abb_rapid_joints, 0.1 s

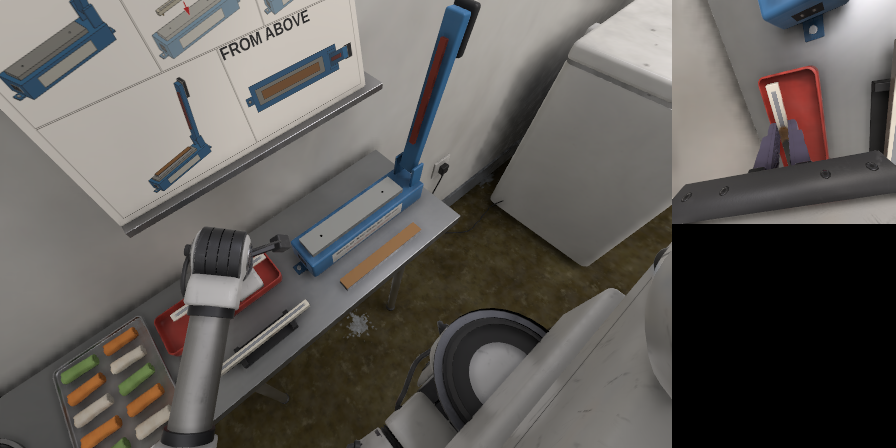R joints -89 86 75 133 98 87 48, 640 141 68, 39 0 -92, -92 1 -39, 13. Torso joints 519. Base. Camera 293 134 646, 45 -30 -84, -63 -78 -6
MoveAbsJ [-89.4,86.3,75.0,133.0,97.9,86.5,47.7], vmax, fine, tool0;
g_MoveTo 12.8;
Set_torso [519.2];
Set_base [0.0,0.0,0.0];

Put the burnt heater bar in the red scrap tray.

MoveAbsJ [-90.8,84.9,77.5,132.6,100.2,85.2,49.6], vmax, fine, tool0;
g_MoveTo 0.0;
